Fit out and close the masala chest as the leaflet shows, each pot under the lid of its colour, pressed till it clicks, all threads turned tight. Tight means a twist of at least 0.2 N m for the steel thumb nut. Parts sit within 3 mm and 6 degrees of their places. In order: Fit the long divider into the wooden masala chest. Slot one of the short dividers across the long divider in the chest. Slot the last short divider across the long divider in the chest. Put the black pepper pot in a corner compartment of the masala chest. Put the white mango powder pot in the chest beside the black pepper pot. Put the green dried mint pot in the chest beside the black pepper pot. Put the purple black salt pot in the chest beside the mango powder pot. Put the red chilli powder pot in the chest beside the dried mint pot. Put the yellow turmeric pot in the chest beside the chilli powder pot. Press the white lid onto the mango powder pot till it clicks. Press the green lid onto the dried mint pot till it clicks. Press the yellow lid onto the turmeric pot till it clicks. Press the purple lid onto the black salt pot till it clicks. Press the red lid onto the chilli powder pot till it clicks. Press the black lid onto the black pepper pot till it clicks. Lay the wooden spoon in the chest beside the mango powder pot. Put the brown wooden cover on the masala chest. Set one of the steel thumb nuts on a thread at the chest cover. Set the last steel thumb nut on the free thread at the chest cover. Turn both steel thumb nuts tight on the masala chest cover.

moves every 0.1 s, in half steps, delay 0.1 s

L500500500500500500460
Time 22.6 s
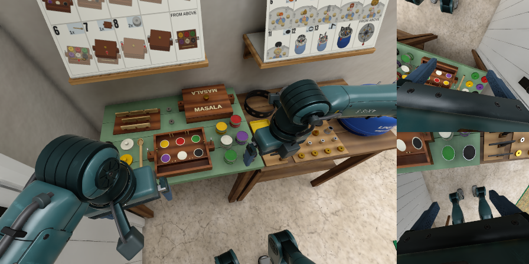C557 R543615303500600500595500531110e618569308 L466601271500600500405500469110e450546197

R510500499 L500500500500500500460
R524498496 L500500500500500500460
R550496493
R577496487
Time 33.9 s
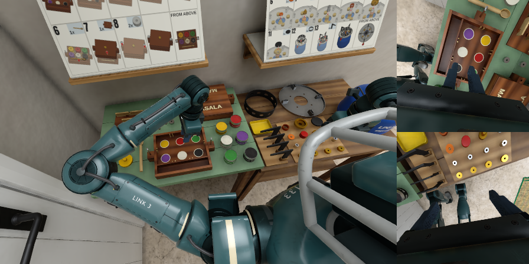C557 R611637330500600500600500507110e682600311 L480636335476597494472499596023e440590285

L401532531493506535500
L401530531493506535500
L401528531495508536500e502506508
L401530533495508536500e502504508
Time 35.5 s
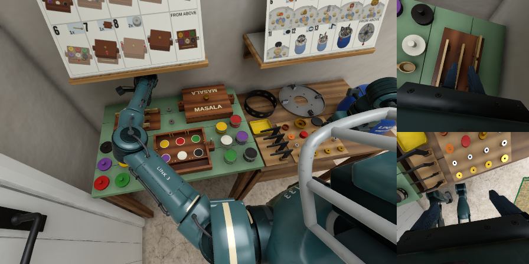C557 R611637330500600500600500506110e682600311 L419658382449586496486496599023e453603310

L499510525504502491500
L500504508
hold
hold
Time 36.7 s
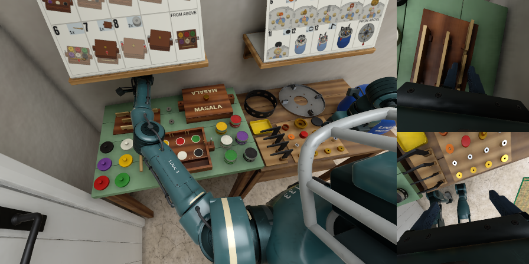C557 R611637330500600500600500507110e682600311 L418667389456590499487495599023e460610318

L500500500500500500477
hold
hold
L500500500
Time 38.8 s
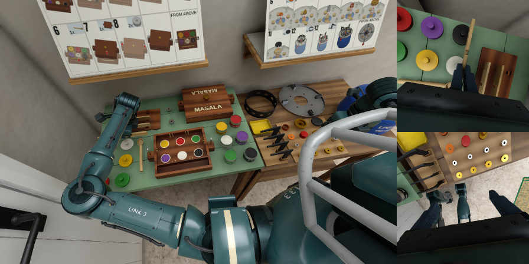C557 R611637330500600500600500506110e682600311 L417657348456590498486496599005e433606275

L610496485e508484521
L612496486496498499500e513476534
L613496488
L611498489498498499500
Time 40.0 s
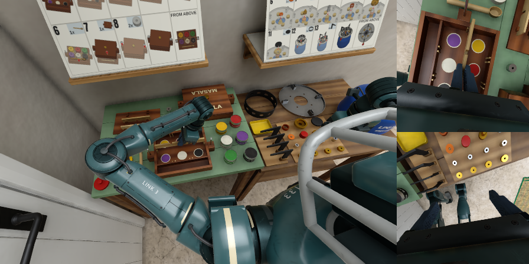C557 R611637330500600500600500507110e682600311 L475659341457590493483500599005e443597296

hold
L500500500502500499500
L501504502512498499500
L499508504522498496500
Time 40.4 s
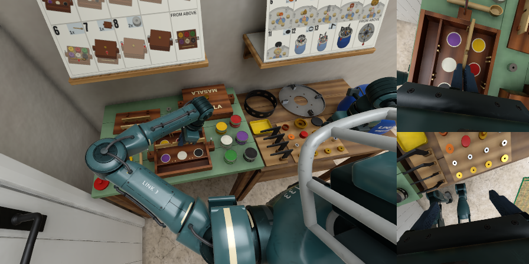C557 R611637330500600500600500507110e682600311 L475659341457590493483499599005e443598295

L499510502516500498500
L500510500
L498506501
L496504499
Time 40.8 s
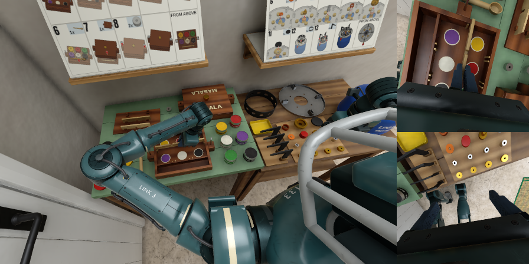C557 R611637330500600500600500506110e682600311 L475661341458591502482489598005e441599292

L496506499501500502500
L498508499499500504500
L499508496
L498506494
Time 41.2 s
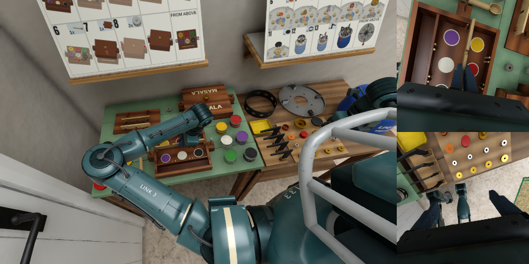C557 R611637330500600500600500506110e682600311 L475661341456590502483489598005e441599293

L500508492
L499508490496498501500
L500510494492498500500
L499510498487500497500
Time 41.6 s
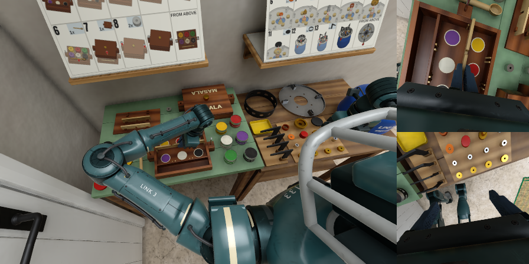C557 R611637330500600500600500506110e682600311 L475662341456590502482489598005e441600293

L500512500484500496500
L501510502486500495500
L501512502
L500512500498500499500
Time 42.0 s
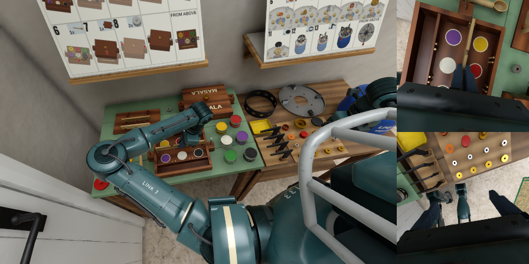C557 R611637330500600500600500507110e682600311 L475664341458590494482499598005e443600296

L500510500
L500510500
L500512500
L500510500
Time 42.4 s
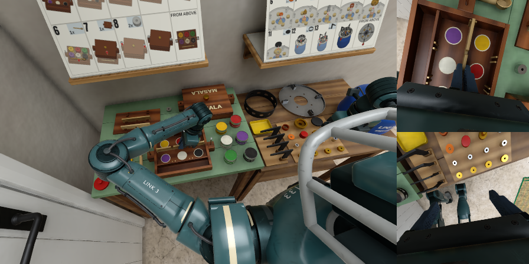C557 R611637330500600500600500507110e682600311 L475666341458591493482500598005e443601296

L500506500
hold
hold
L500500500
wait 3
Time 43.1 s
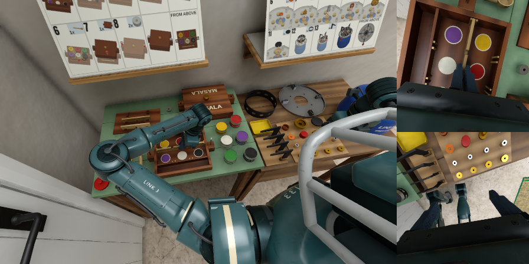C557 R611637330500600500600500507110e682600311 L475667341458591493482500598005e443601296

L500500500500500500515
hold
hold
hold
L500496500
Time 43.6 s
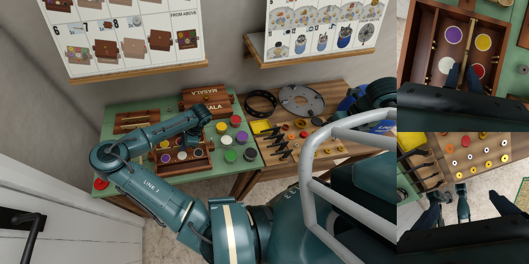C557 R611637330500600500600500506110e682600311 L475667341458591493482500598020e443601296

L500488500
L495474503499500502500
L480458510498500509500
L458456522498502515500
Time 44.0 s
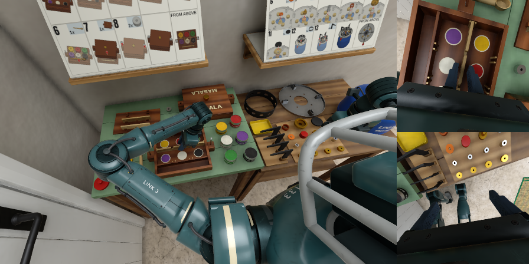C557 R611637330500600500600500506110e682600311 L474664341458590492482500598020e443600296

L431474535496504524500
L411492547495504528500
L406500550495504528500e510496514
L408500550497504526500e510496514
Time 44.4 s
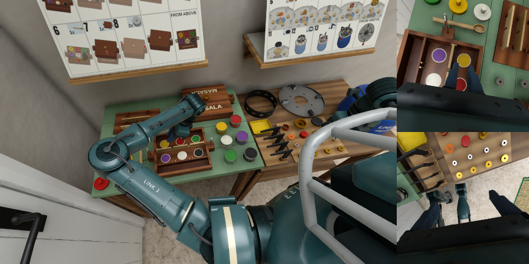C557 R611637330500600500600500506110e682600311 L461658348444582491484500599020e444599297

L410498551499504519500e507500511
L411500553
L413500555502502499500
L416500556502502491500
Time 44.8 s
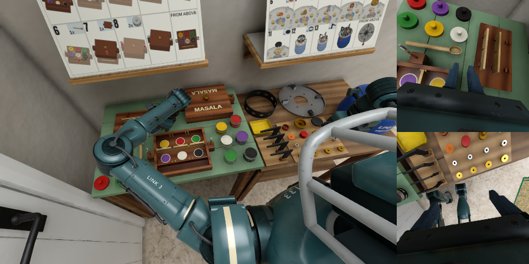C557 R611637330500600500600500507110e682600311 L441658359433574490486500599020e445599299

L420500557504502482500
L424502558506502476500
L428502555506502469500
L440504547505502472500
